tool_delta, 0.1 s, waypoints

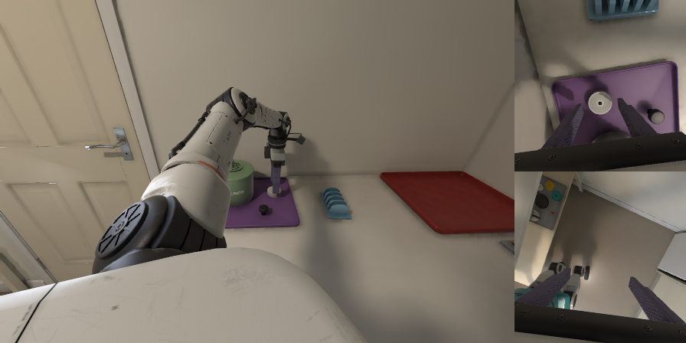R 385 113 -324, 0 100 0, 29 0 -96, 128. L 71 465 698, 0 100 0, 1 0 -100, 76. Base. Head 73 30. Camera 514, 0 50 86, 100 0 0

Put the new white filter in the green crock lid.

R499500500 L500500503499500500500 B500500500 E496501
